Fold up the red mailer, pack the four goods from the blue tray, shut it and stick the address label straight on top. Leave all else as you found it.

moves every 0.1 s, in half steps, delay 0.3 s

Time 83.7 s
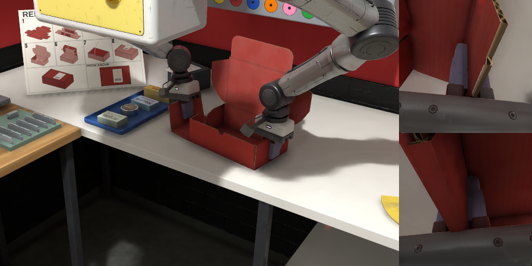C526 R548672560500600501426500568009e586570513 L489668613514598487428519566002e412581617

L539452463516500519500
L546460455514500516500
L549470451511500512500
L550482448508500510500e572498485
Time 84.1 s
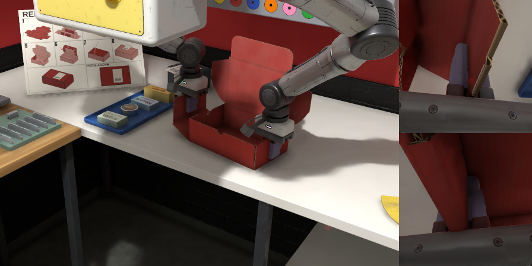C526 R548672560500600500426500568009e587570513 L492660610498600502426497568002e420578619

L547490453506500509500
L528500469
L508502488500500502500
hold
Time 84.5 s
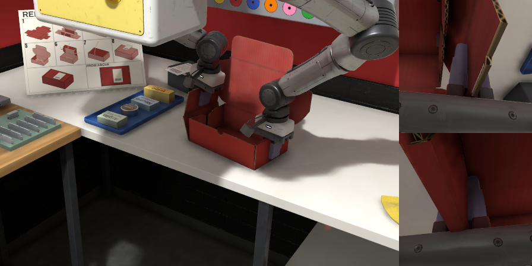C526 R548672560500600501426500568009e586570513 L502651601486598512428482567002e435576617

hold
L491504504497500497540
L482506512495500495540
L473508518495498495540
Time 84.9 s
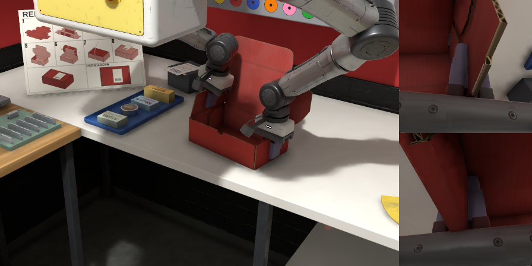C526 R548672560500600500426500568009e587570513 L505651598483597515428478566002e440577615

L471510518495498495540
L471506518492498491540
L472494520487500486540
L470462523484500481540
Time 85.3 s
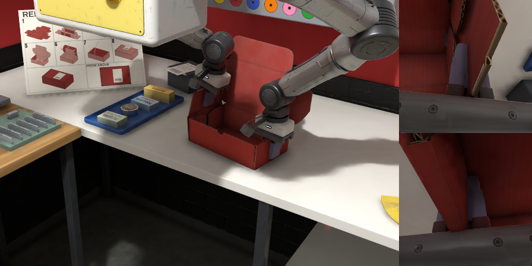C526 R549672560500600501426500568009e586570513 L503651600486598512428481567002e436576617

L471436525481500478535
L464440532478500476500
L455462538477500476500e408470518
L442490545474500475500e403478506
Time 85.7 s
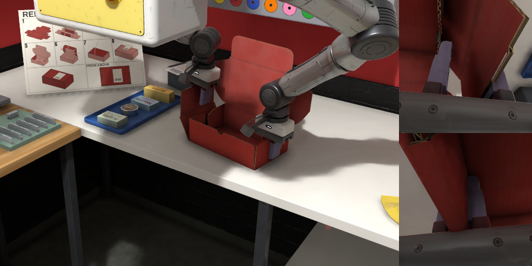C526 R549672560500600501426499568009e586570513 L498649604495600504426494567036e425575620

L438508552474500473500
L434518555476500474500
L441516551478500476500
L462510533486498484500
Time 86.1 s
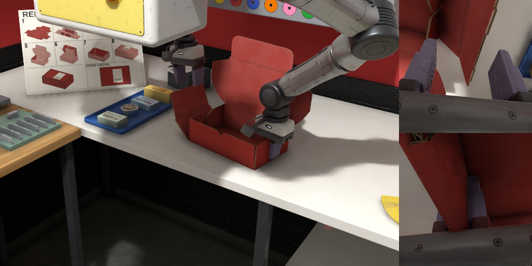C526 R549672560500600501426500568009e586570513 L489640612513598487428519567062e405568624

L484504512
hold
L496500499500500500500
hold
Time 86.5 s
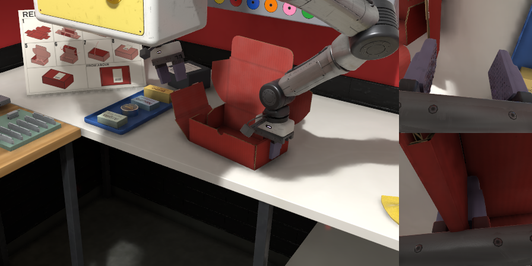C526 R549672560500600501426500568009e586570513 L478642622529592473432540562062e390568621

hold
hold
hold
L496502499
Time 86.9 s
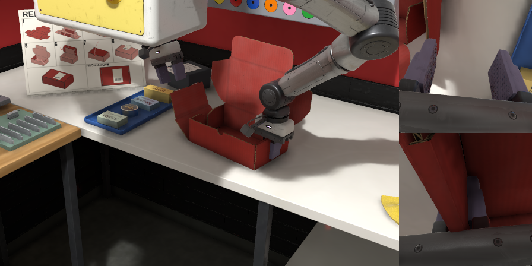C526 R549672560500600501426500568009e586570513 L478642622530591473432541561062e390568621

L494502499
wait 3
L498522498490502490500
L499544496479502480500
L501554494476500474500
L505550493476500472500
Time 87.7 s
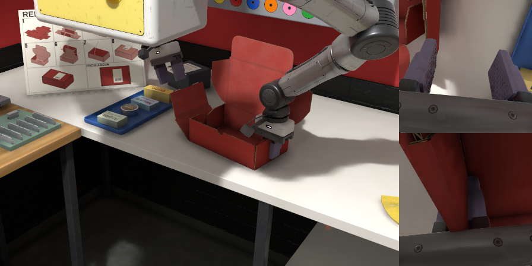C526 R549672560500600501426500568009e586570513 L478643622531591472433542561062e390568621

L519544482478500474500
L534538466478500476500
L544534456481500479500
L543530454484500481500e537544474
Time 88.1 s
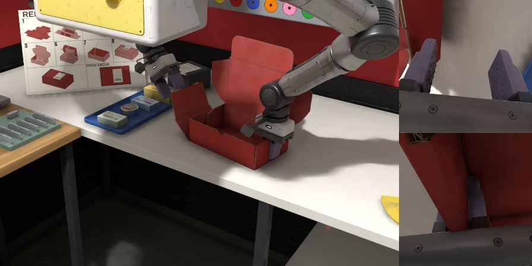C526 R549672560500600501426500568009e586570513 L479654621546577456443564552062e390577616

L543526454487500486500
L544520456490498490500
L540512459
L535504464502500502500
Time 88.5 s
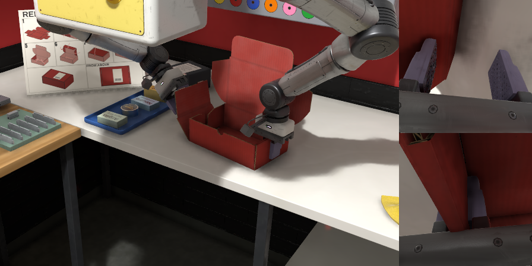C526 R549672560500600501426500568009e586570513 L489660612557563447454578543062e397588610

L530494469508500509500
L525488474514500516500
L518488480519502522500
L515490483521502522500e528460537
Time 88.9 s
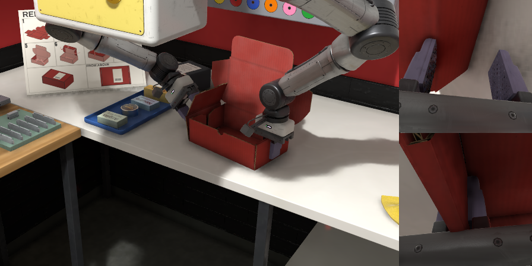C526 R549672560500600501426500568009e586570513 L499662603558561447455579541062e404592607

L516496480514500516500
hold
hold
hold
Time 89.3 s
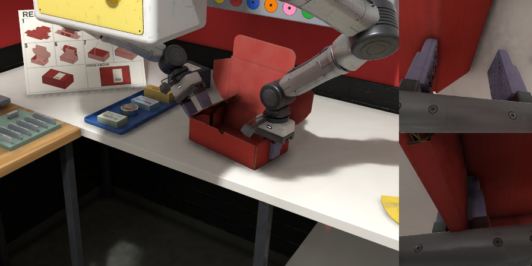C526 R549672560499600501427499568009e587569513 L500659602549575455445567550060e406586613

hold
hold
hold
hold
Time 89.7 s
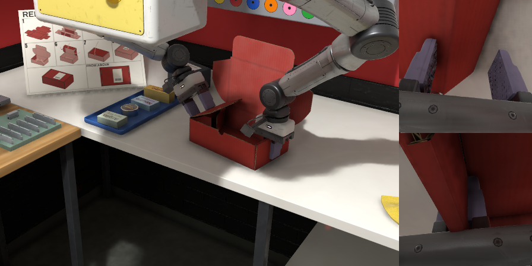C526 R549672559500600500427500568009e586570513 L502659601549575455444566550062e408585614

hold
hold
L501494496498502498500
L505482495
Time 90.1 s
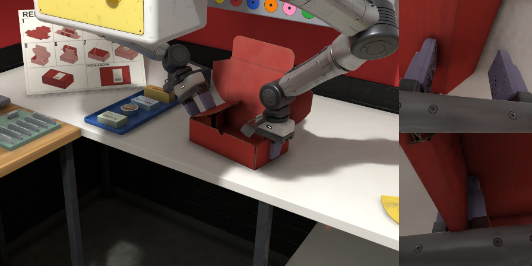C526 R549672559500600500427500568009e586570513 L502659601549575455444566550062e408585614

L514486487506502507500
L520496479516502517500
L520504477522500524500
L515510483524500526500
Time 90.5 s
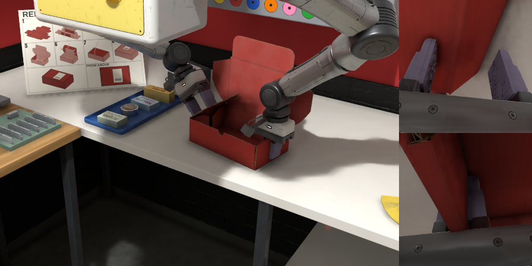C526 R549672559500600500427500568009e586570513 L503657600549575454445567550062e408585614

L511512485524500528500
L510514488524500528500
L508516488524500528500e562488501
L506516491524500526500
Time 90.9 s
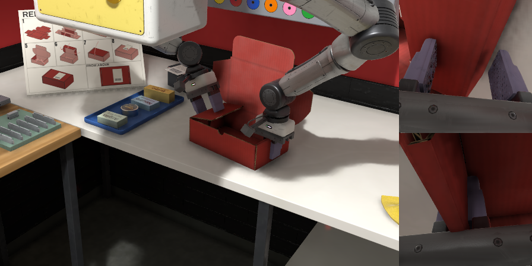C526 R549672559500600500427500568009e586570513 L508657596535587467436549559062e417581617

L503518493524500526500
L501522496522500526500
L499524496522500526500
L497524497521500522500
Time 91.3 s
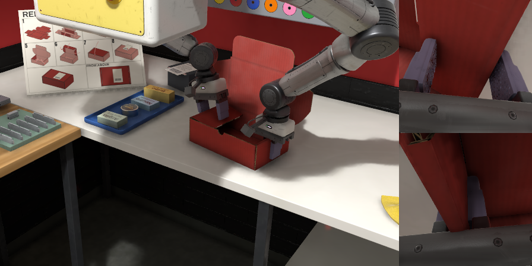C526 R549672559500600500427500568009e586570513 L510660594518597483429525566063e429578617

L497518497513500514500
hold
hold
hold
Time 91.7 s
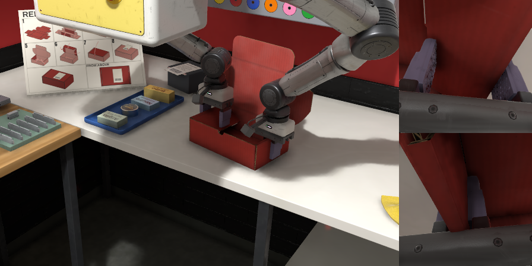C526 R549672559500600500427500568009e586570513 L510664594500600499427501568063e440578614

L490514500506500507460
L483522506511500514460
L477526509514500516460
L474524512514500516500
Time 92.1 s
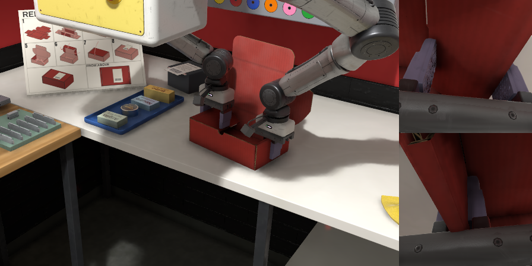C526 R549672559500600500427500568009e587570513 L510664594499600500427499568063e441579614

L478518511514500517490
L481510506514500517490e525498491
L482506504514500516490e525496491
L479508509516500519490
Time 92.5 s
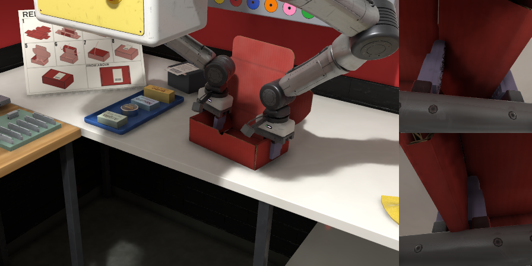C526 R549672559500600500427500568009e587570513 L507668597488599511428484567041e444580611

L481506508514498516490
L485508505511500512490
L488510503508500509490
L488510501506500507490
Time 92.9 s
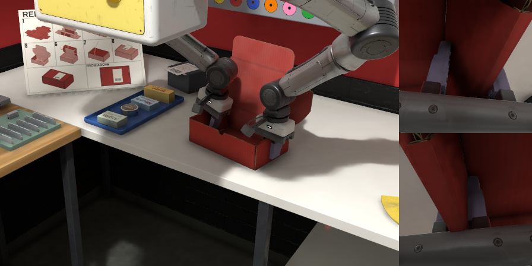C526 R549672559500600500427500568009e586570513 L505668598481597517429475566031e448579610

L490510500506500507490
L492510500506500507490
L495512495503500505490
L495512495503500503490
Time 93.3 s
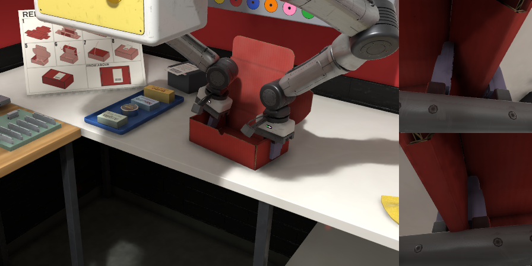C526 R549672559500600500427500568009e586570513 L504668599479596519429472565022e448578610

L495512495503500505490
hold
hold
L493514497506500507510
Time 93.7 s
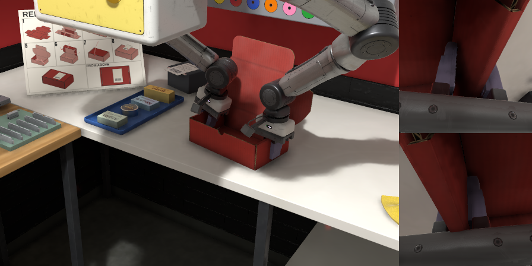C526 R549672559500600500427500568009e586570513 L504668599479596519429472565021e448578610

L493518497506500507507
L491522498
L490524500
L492514502
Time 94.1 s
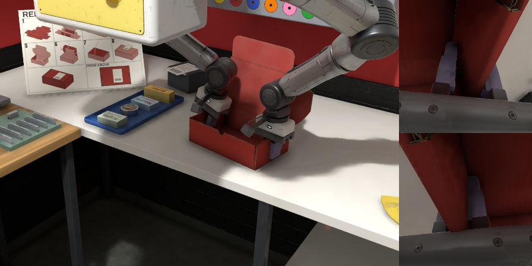C526 R549672559500600500427500568009e586570513 L504668599480596518429473565021e448578611

L495516503
L494524501
L494528501
L494526501
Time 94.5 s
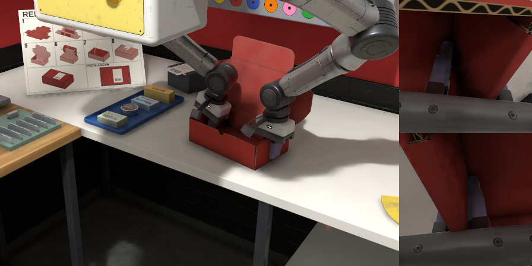C526 R549672559500600500427500568009e586570513 L503671599477595521430469565029e449580608

hold
hold
R493520497500498502527 L496508499498500502508
R493514497 L498492498498500500500
R493510497 L501488496487500488500
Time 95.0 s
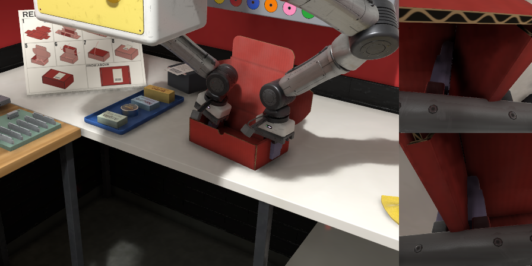C526 R549672559500600500427500568009e586569513 L503672599478595521430469565028e449581608

R493504497 L505490495477500476500e461490527
R495502497e501496504 L503496497471498471500e451492527
R497500497 L505496495473500471500
L503498495484500481500
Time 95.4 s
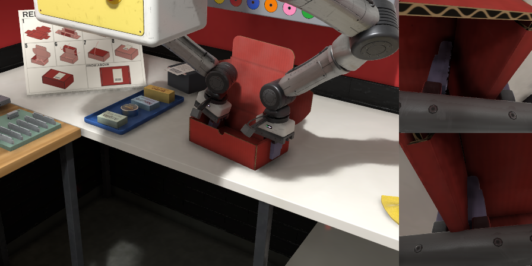C526 R549671560500600501426499568012e587570513 L504670599481597517429474566036e447580610

hold
L504500499498500498500
hold
hold
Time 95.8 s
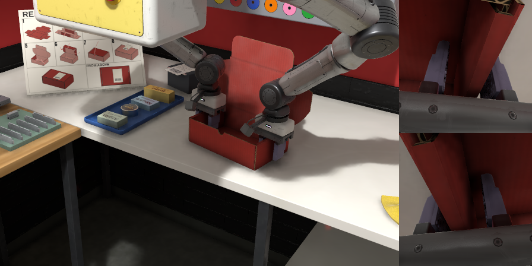C526 R548671559499600501426499567036e587569513 L504669598499600501426499568036e438580614

hold
hold
L502504500
hold
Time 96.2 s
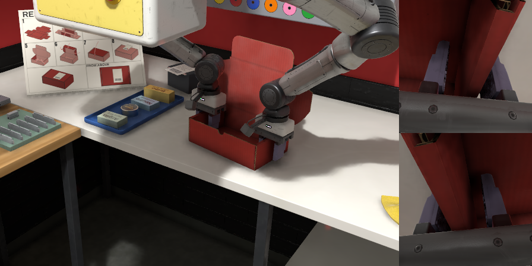C526 R548671559499600501426499567036e587569513 L505669598500600500426500568036e438580614

hold
hold
R498458500500500500504 L500456500500500500528
R498414500 L498414500
R503394503e534434487 L494398509500494500500e476446540
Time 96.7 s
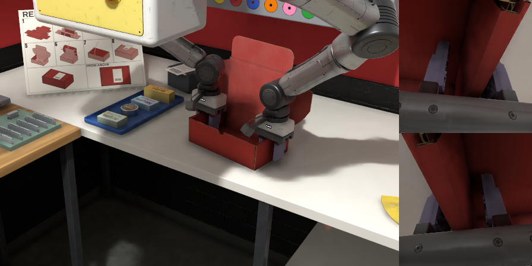C526 R548671559499600501426499567036e587569513 L505670598500600500426500568036e438580614

R505402495e532436485 L483412514498486500500e469450535
R525428464e537444455 L460444533496464501500
R555458433e541458422 L438476554494444501500
R581478421e539462404 L422496566494430499500
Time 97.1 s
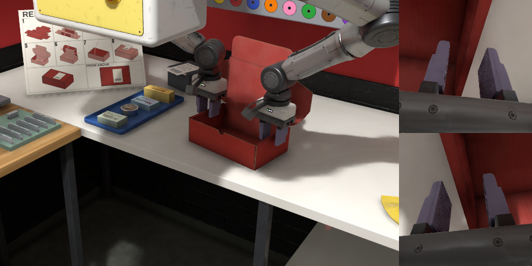C526 R548657559499600501426499567040e592560511 L505655598500600500425500567036e434573619

R586484433e531464407 L419500569494426499500
R557492459e517478443 L419502572494426499500
R521498485 L421502572492428500500
L419500572494428499500
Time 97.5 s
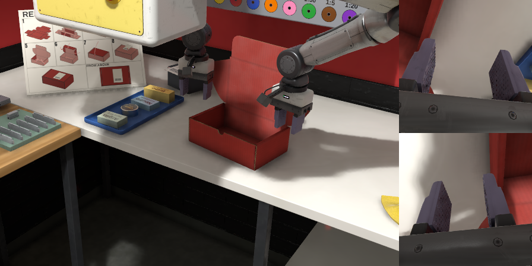C526 R561645546499600501426499567040e601548492 L491648610501600496404502529064e414568625

L420500574494426499500
L421502572494426499500e431486492
L423502572494428499500e437484491
L427506569494432499500e445488489
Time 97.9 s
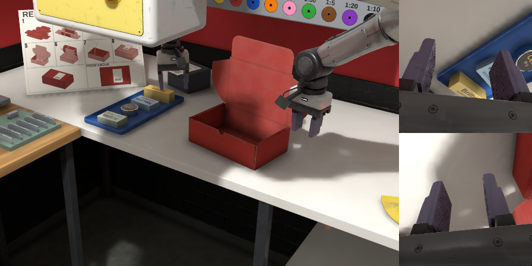C526 R566644543499600501426499567040e602547490 L474648625505600492403503475064e396566624

L433516561494438499500e459496488
L453548541496458501500
L478572519498480500500
L497556503500494500500
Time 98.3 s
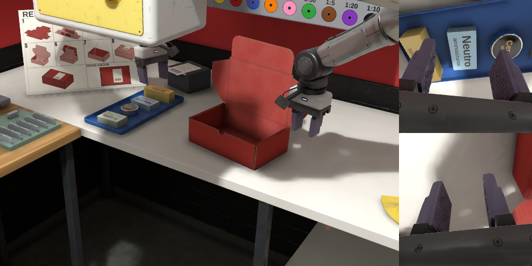C526 R566644543499600501426499567040e602547490 L460648639510599491425501434064e386564622

hold
hold
hold
hold
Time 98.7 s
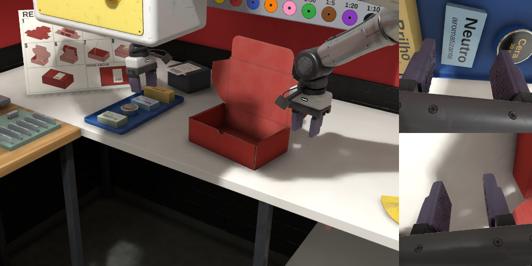C526 R566644543499600501426499567040e602547490 L454659644511599490440499420064e386569620

hold
hold
hold
R502498500 L502498500
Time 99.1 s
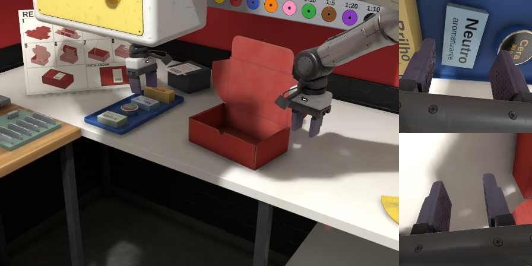C526 R566644543499600501426499567040e602547490 L454659644511599491440500420064e386569620

hold
R500500500
hold
L498514502
L501540504502502500500
